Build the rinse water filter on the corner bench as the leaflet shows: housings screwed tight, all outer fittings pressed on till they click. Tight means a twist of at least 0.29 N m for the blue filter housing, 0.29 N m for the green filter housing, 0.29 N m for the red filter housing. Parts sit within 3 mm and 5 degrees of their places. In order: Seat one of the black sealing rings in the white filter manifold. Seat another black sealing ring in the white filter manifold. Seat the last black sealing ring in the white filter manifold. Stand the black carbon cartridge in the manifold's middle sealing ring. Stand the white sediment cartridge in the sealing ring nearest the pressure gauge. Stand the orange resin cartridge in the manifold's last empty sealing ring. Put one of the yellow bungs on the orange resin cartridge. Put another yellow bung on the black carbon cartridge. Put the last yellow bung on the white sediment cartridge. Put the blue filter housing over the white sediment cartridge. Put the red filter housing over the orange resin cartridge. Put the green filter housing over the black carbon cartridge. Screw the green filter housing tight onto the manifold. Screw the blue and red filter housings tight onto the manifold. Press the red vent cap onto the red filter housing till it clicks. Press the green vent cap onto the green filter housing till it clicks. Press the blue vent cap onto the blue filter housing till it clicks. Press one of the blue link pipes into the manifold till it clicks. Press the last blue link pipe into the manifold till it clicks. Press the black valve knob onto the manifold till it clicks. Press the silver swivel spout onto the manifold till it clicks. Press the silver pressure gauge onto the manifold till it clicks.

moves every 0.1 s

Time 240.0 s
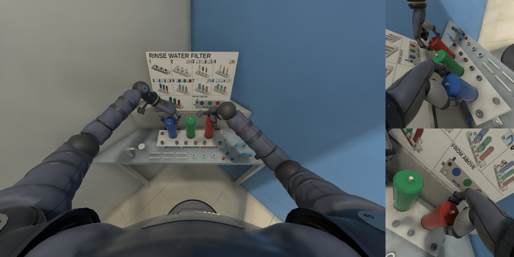C555 R531645359500600500490500599047t506516623i526578625m507577625r490542556l478542551e589618279 L474645359500600500400500505049t519489624i525424626m505426625r490457556l478458551e414599294 E500555

R498499499
Rt513524496i497488498m499489497r500501500 Lt490475495i499512498m501510497
Rt505509499i499495499m500496499 Lt495491499i500505499m501504499
Rt500499500i500501500m500501500r500499500 Lt500501500i500499500m500499500
Rt500498500i500502500m500502500r500499500 Lt499502500i500498500m500498500
Rt501497500i500503500m500503500 Lt499502500i500496500m500497500
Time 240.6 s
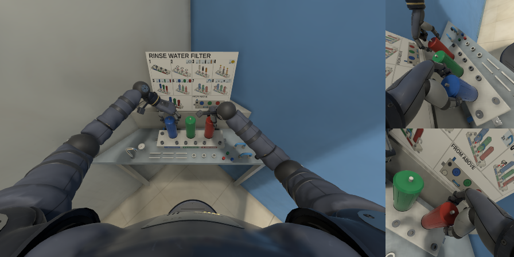C555 R531645359500600500490500599051t505513623i526580625m506579625r490542556l478542551e589618280 L474645359500600500400500507053t520491624i525423626m505424625r490457556l478458551e414599295 E500555

Rt501496500i500504500m500504500 Lt499503500i500496500m500496500
Rt504490500i499510500m500511500r500499504l501498502 Lt498508500i499490500m501488500r500501502l500500502
Rt506492501i498507500r500499503l500499503 Lt497504500m501490500r500502506l501502505
Rt507496501m500505500r500499507l501498506 Lt497501500i499494500r500502504l500501503
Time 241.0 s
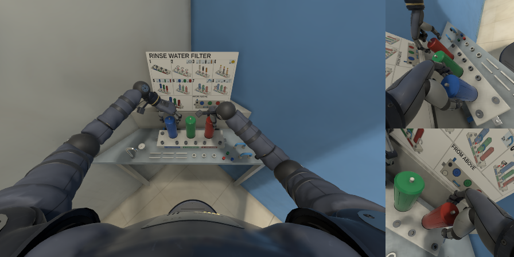C555 R531645359501600500490500600065t508507624i526587626m506587625r490541558l478541552e589618280 L474645359500600500400500508066t518497625i525415626m505415625r490457557l478458552e415599295 E500555

Rl500499503 Lt498498500i499498500r500503504l501502505
Rt503501500r500500503 Lr500502504l500501504
Ri499500500m500499500r500500502l500500502 Lt499499500l501501503
Rt501500500r500500502l500500503 Lt499499500l500500502
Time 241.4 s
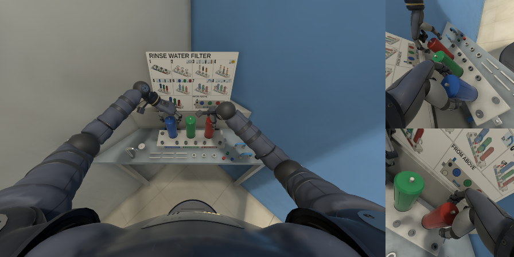C555 R531645359501600500490500600069t514505624i524589625m506589625r490540563l478540556e589618280 L474645359500600500400500508069t516496624i524411626m506412625r490461563l478461558e415599295 E500555

R501500500t501500500l500500502 Lr500499501
Rr500500502l500500502 Lr500499501
R501499500 L500498500r500499501
R500491500 L500490499r500500501
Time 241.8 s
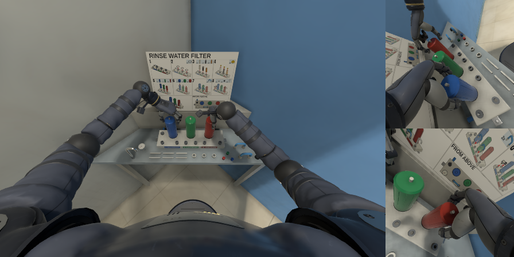C555 R531645359501600500490500600068t515505624i523589625m506588625r490540566l478539559e589618280 L474645359500600500400500508069t515495624i524411626m506412625r490460565l478461559e415599295 E500555

R500481499 L499479499
R501471495500499500500 L490472493500497500500
R505467489500497500500t500504500i500497500m500497500 L478470485500493500500
R510473480500492500500t500512500i500488500m500488500 L466477476500488500500
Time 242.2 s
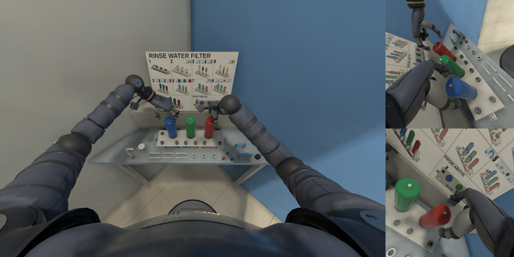C555 R532634356500600500489500599067t515506624i523588625m506588625r490540566l478539559e591615282 L469634356500600500400500502069t515495624i524411626m506412625r490460566l478461560e407597292 E500555

R514484472500486500500t500512500i500488500m500488500 L457486470500485500500
R517499467500483500500t500511500i500488500m500488500 L454490467500483500500
R519511464499483500500t500509500i500495500m500495500e539494468 L454491467500483500500
R519525466499484500500t500502500i500495500m500495500 L454491467499484500500
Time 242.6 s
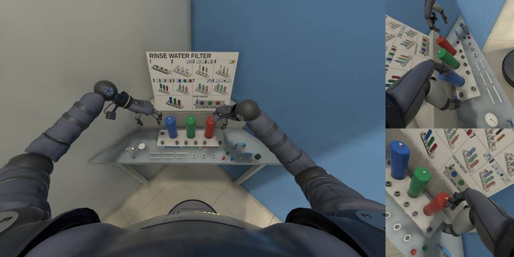C555 R539632343501600500466500594039t515520624i523574625m506574625r490540566l478539559e606613272 L450628342500600501403500478069t515495624i524411626m506412625r490460566l478461560e387594273 E500555

R518536470500486501500t500502500i500496500m500496500 L454491468499484500500
R515543473500488501500i500499500m500498500 L454492468500484499500
R512545476500489500500t501511498i500495499m500495498r500500498l501500499 L453492468500484499500
R510544479499490500500t500501500i500499500m500499500r499500500l501500500 L456492469499485500500
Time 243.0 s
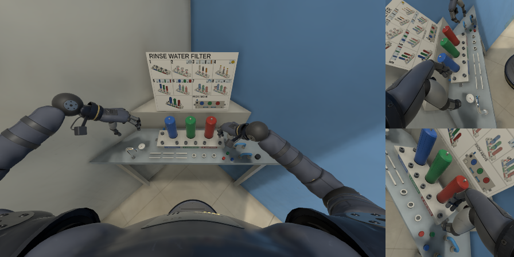C555 R546650331500600500448500585032t515523624i523571625m506570625r490540566l478539559e617612256 L429625328500600501411501454068t515495624i524411626m506412625r490460566l478461560e371578249 E500555

R510542482499492500500t501510498i500494499m500494499r500500498l500500499 L461492472499486500500
R510541484500493500500t500497501i500501501m500502501r500500501l500500501 L462492473499486500500e493405471
R510542484500492501500i500501500 L458491472499485500500
R507537488500494501500 L453490471500484501500
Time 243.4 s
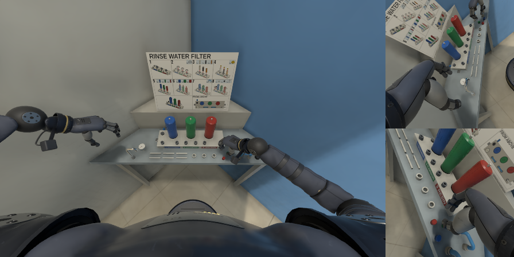C555 R550669323500600500438500578028t515526624i524569625m506569625r490540566l479539560e620610247 L411621315501600500423500436068t515495624i524411626m506412625r490460566l478461560e367540234 E500555

R503528493i500501500m500501500 L455492470500484501500
R499516498 L463493475500487500500
R499507499 L474496483500491499500
L485498491500495500500
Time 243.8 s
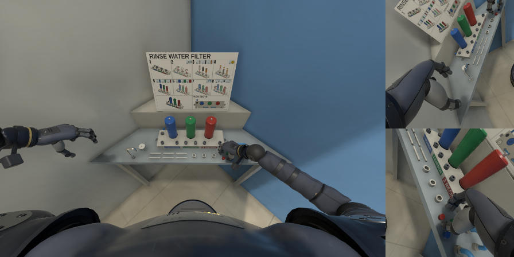C555 R551677322499600500436500577031t515524624i524570625m506570625r490540566l479539560e620612246 L396618305500600501437501422068t515495624i524411626m506412625r490460566l478461560e372526223 E500555

L495499497
L500500499
hold
hold
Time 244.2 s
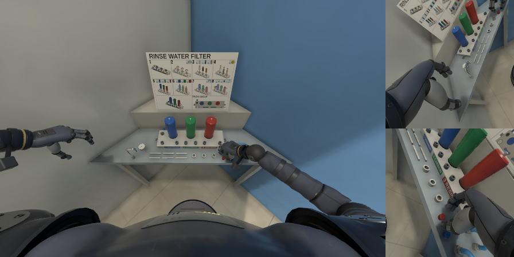C555 R551677322499600500436500577031t515524624i524570625m506570625r490540566l479539560e619612246 L394618304500600501439500421068t515495624i524411626m506412625r490460566l478461560e372525221 E500555

R499507500500499499500
R500515501 L500500500
R500516501
R501513500 L501500501
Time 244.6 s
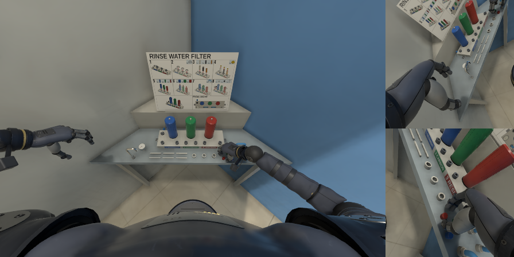C555 R551681322500600500436500577031t515524624i524570625m506570625r490540566l479539560e618613246 L394618304500600501439500421068t515495624i524411626m506412625r490460566l478461560e373525221 E500555

R501508499
hold
hold
Rt500505500i500496500m500496500
